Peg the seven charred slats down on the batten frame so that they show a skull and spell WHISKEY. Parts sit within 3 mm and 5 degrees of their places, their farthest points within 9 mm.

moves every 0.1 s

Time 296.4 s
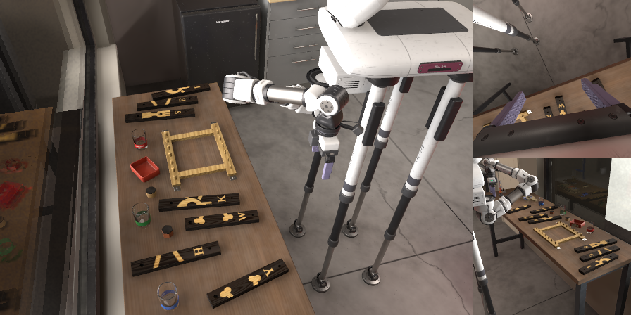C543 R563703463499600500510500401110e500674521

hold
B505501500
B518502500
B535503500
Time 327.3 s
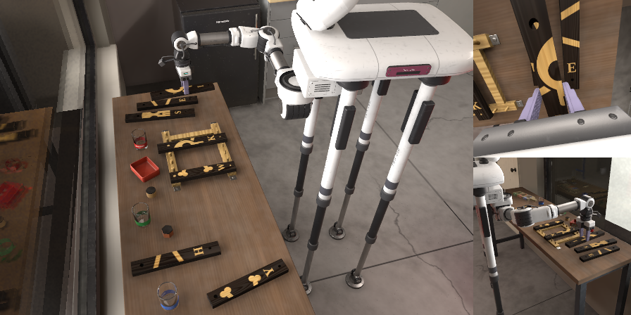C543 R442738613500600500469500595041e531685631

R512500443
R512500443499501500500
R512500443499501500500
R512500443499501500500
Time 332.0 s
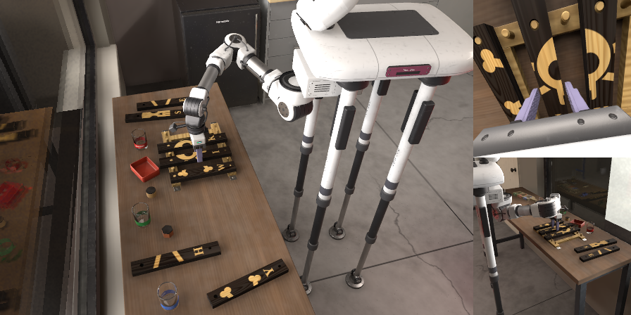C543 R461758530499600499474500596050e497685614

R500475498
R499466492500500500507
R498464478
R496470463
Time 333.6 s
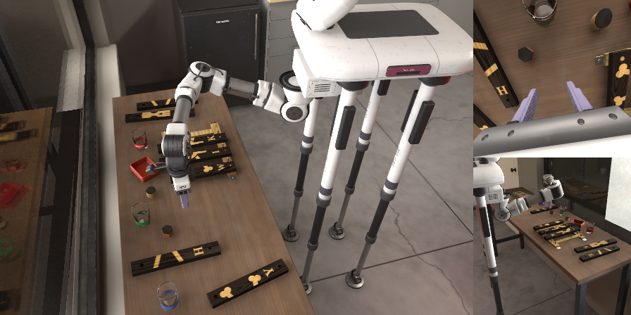C543 R456741457500600500472500596057e467681550

R494501444
R494501444
R494501445
R495503445
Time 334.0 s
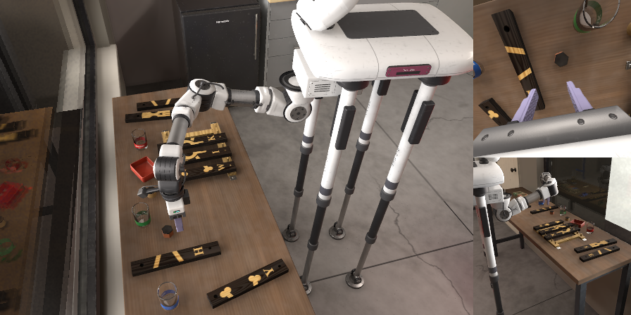C543 R454741434500600500472500596057e468684527

R495509449
R495515456500499501500
R496519471
R497518485
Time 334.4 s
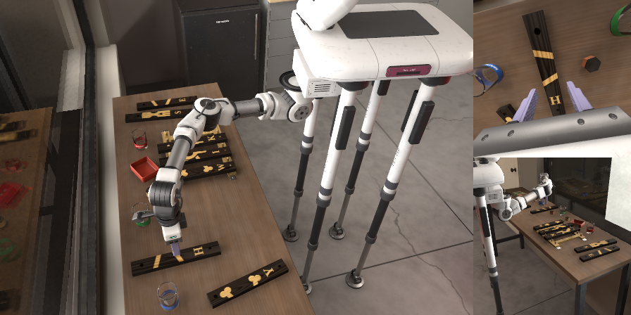C543 R453747419500600501471499596057e474689507

R498514495
R499508499
hold
hold
R500500500
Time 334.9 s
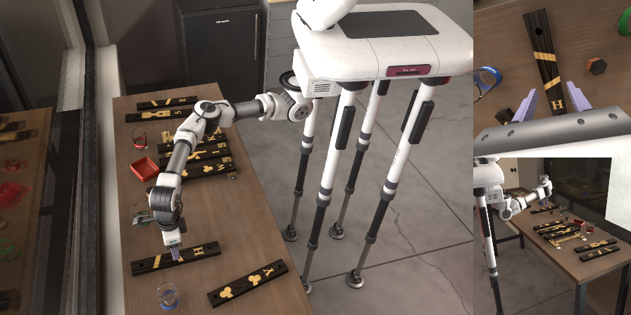C543 R452750418500600500471500596057e474691506

hold
hold
R500506500
R500512500500500499500
R501522499
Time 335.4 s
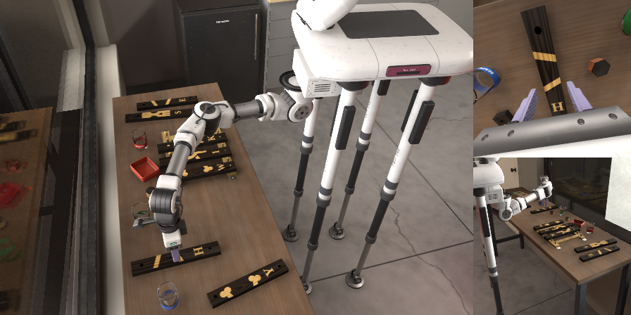C543 R452753418500600500471500596057e474693506

R501528499
R501526500500501500500
R500518500
R500508500
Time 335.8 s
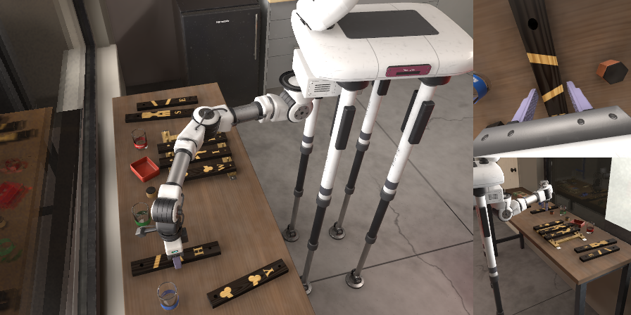C543 R453762418500600500472500596057e473697506

hold
hold
R500500500500500500469
hold
hold
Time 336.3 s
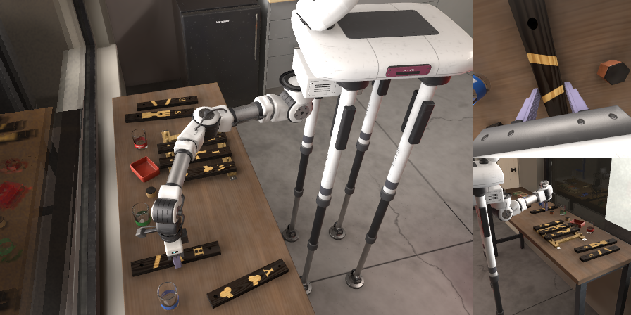C543 R453762418500600500472500596043e473698506

hold
hold
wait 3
R500494500
R500486500
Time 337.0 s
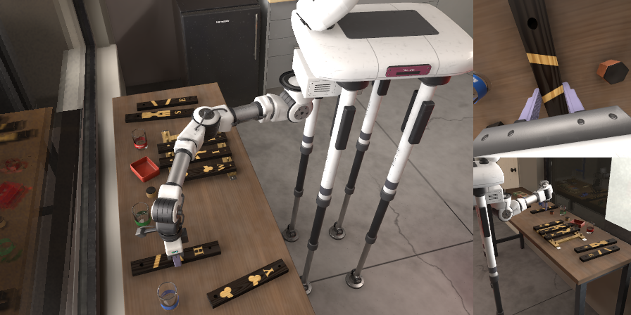C543 R453761418500600500472500596041e473697506

R500472500
R500460503
R501454514
R503455527
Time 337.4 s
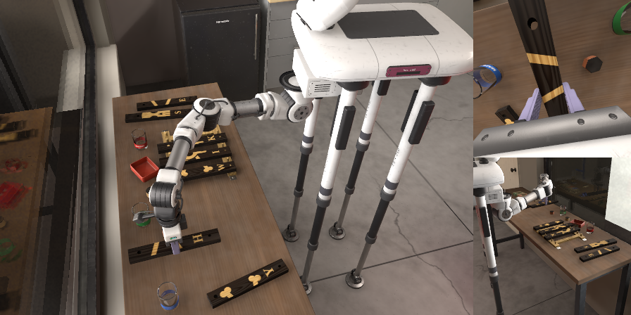C543 R453745421500600500472500596041e473690508

R505468542501500500500
R506481552
R507493558
R507497560501500500500
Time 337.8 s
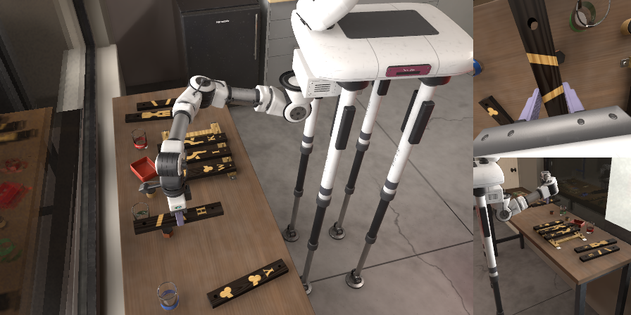C543 R455738442500600501472499596041e468682528

R508500560e495494559
R508500559502501499500e499496557
R508501559502501499500e503495556
R507500560e507494557
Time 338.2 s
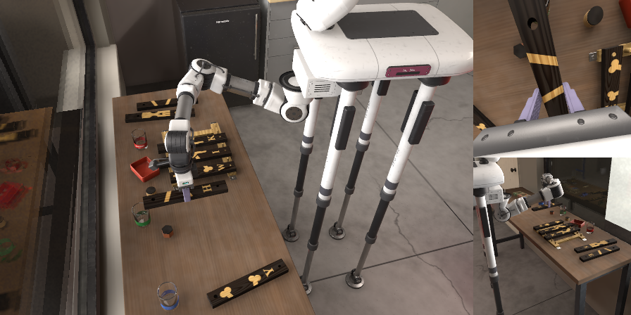C543 R458738466500600503473497596041e468679552

R507500560501500500500e510496557
R507500559
R508500559501500500500
R508500559502501500500
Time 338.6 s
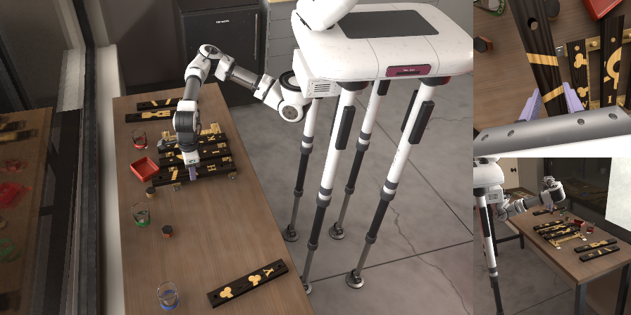C543 R460738487499600503473497596041e473677575

R508500559
R507503559
R506509555501500500500
R506515548
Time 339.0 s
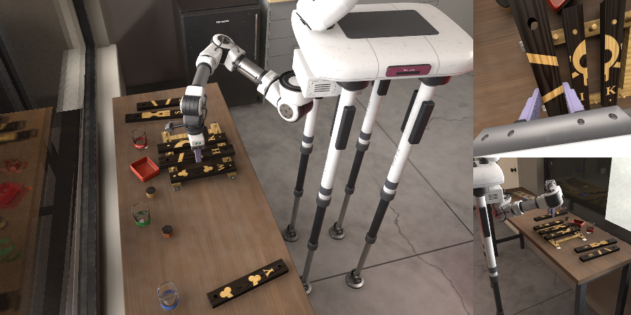C543 R463741513499600505474495596041e484678596

R504519532
R502520517e507513515
R501515506
R500508502
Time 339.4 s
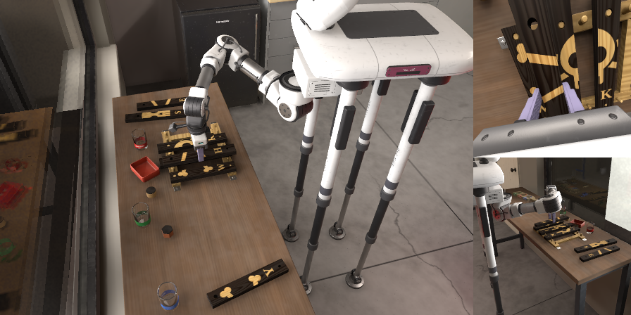C543 R464747520499600506474494596041e488682604

R500503501
hold
hold
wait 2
R500504499
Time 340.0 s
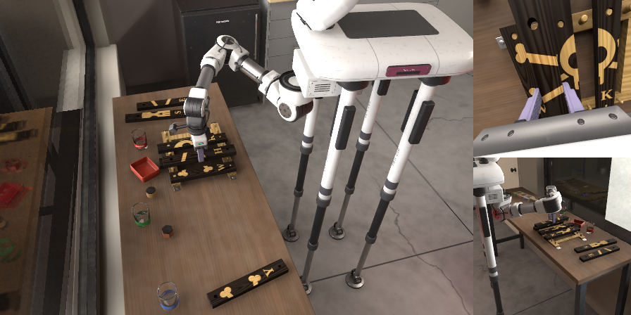C543 R464748520499600506474494596041e488683604

R500509499
R500514499500501500500
R500515500
R500515500
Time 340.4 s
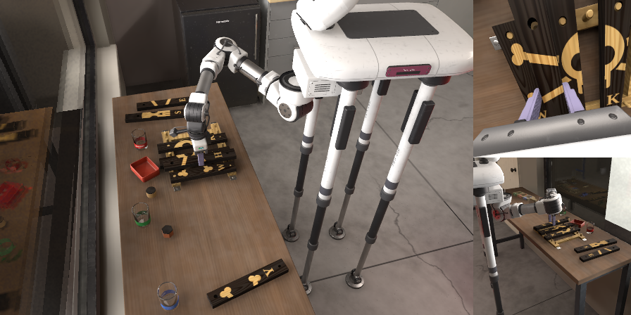C543 R464754520499600506475494597041e487685604

R501513499498500500500
R500511499496500499500
R500510500495500499500
R500508500496500500500
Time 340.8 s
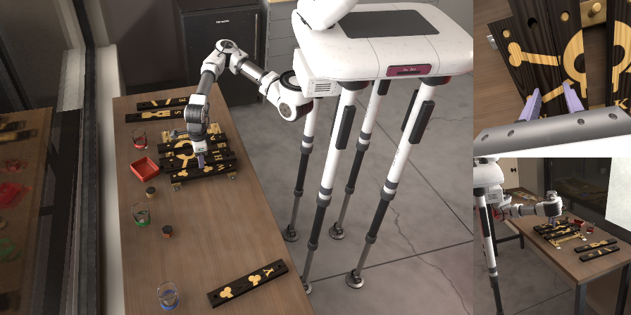C543 R464756520500600501475499597041e488688606

hold
hold
R500504500
R500501500500500500510
R500500500500500500509
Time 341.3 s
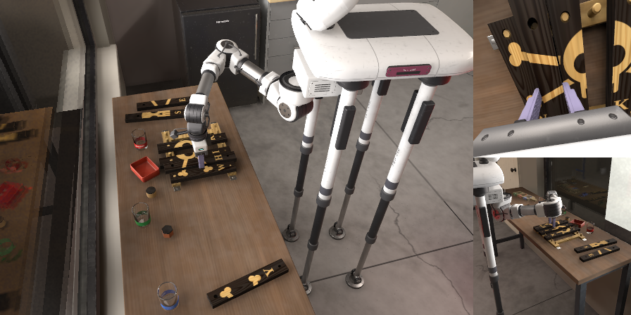C543 R464756520500600501474499597041e488688606

hold
hold
hold
hold
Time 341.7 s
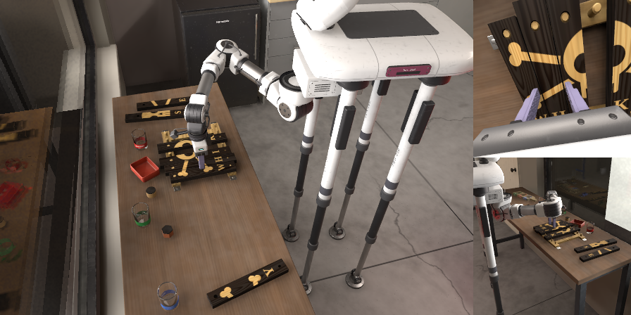C543 R464756520500600501474499597050e488688606

hold
R500497500
R500494500
R500492500
